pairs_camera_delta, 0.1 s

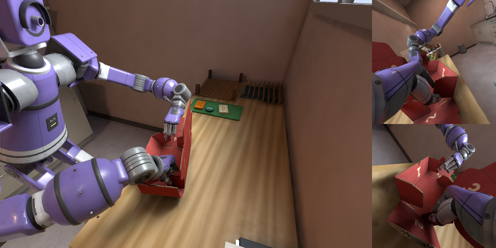R -56 196 594, 29 80 53, 17 -59 79, 0, tips 16 40 124, 17 52 125, 6 45 63, -10 43 56. L -82 59 763, -16 95 28, 18 -25 95, 9, tips 15 -30 125, 15 -64 125, 6 -43 74, -10 -40 66. Base. Camera 1372, -2 -81 -59

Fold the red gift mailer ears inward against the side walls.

R: position x=+0 y=+3 z=+2 rotation rx=-0.1 ry=-0.2 rz=+0.2 grip=+1 thumb thumb_x=+3 thumb_y=+29 thumb_z=-14 index index_x=+7 index_y=-29 index_z=-17 middle middle_x=+0 middle_y=-1 middle_z=+1 ring ring_x=+0 ring_y=+0 ring_z=+0 | L: position x=-8 y=+4 z=+4 rotation rx=+0.0 ry=+0.0 rz=+0.1 grip=-5 thumb thumb_x=+0 thumb_y=-5 thumb_z=+0 index index_x=+0 index_y=+2 index_z=+1 middle middle_x=+0 middle_y=+0 middle_z=+0 ring ring_x=+0 ring_y=+0 ring_z=+0 | base forward=+0 left=+0 turn_left=+0.0
